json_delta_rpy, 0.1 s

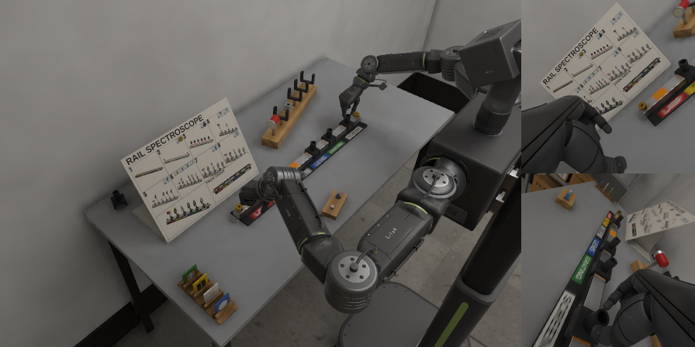R 574 -274 80, 0 -1 -100, 23 97 -1, 13, tips 12 21 104, 13 57 105, 6 38 53, -9 36 47, -18 35 43. L 440 391 210, 0 0 -100, -100 0 0, 21, tips 12 -16 104, 13 -62 105, 5 -37 63, -8 -34 55, -18 -32 50. Base. Camera -100 952 1113, 48 -52 -71, -73 -68 -1

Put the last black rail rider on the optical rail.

{"right": {"position": {"x": -8.3, "y": -7.5, "z": 12.6}, "rotation": {"roll": -0.2, "pitch": 0.1, "yaw": -4.8}, "grip": 0.25, "middle": {"middle_x": 0.0, "middle_y": 0.3, "middle_z": 1.3}, "ring": {"ring_x": 0.0, "ring_y": 0.4, "ring_z": 1.2}, "little": {"little_x": 0.0, "little_y": -0.5, "little_z": 1.6}}}
